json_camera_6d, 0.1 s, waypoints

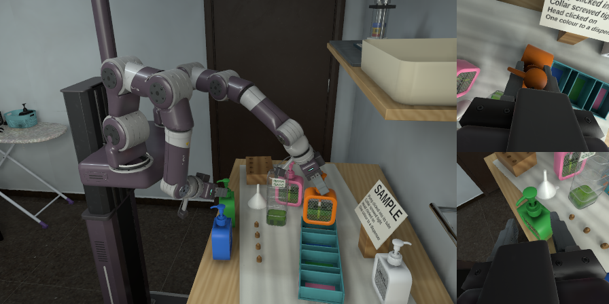R -42 127 1162, 48 15 87, 85 19 -50, 56. L 299 111 1108, 53 75 39, 3 44 -90, 31. Base. Camera 742, -3 -92 -40
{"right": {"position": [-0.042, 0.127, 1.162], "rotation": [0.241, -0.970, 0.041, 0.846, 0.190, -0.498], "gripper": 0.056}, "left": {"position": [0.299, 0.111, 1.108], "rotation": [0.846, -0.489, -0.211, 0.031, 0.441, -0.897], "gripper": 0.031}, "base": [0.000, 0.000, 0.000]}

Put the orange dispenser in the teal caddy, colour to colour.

{"right": {"position": [-0.043, 0.127, 1.162], "rotation": [0.252, -0.967, 0.038, 0.838, 0.198, -0.509], "gripper": 0.056}, "left": {"position": [0.302, 0.124, 1.108], "rotation": [0.840, -0.491, -0.232, 0.032, 0.472, -0.881], "gripper": 0.021}, "base": [0.001, 0.000, 0.000]}
